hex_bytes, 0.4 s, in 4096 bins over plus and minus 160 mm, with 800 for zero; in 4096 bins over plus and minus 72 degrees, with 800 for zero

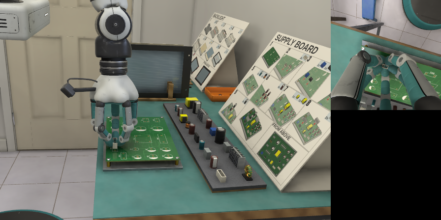R -92 336 663, 5 99 -15, 51 11 86, 8, tips 0 -15 144, 9 -5 145, 6 10 143, -7 7 146, -15 -2 144. Base. Camera 376, 2 36 93, 100 -7 0

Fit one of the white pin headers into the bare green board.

7FD80F816800800800FFF800800800800800800800800800800800800800800800800800800
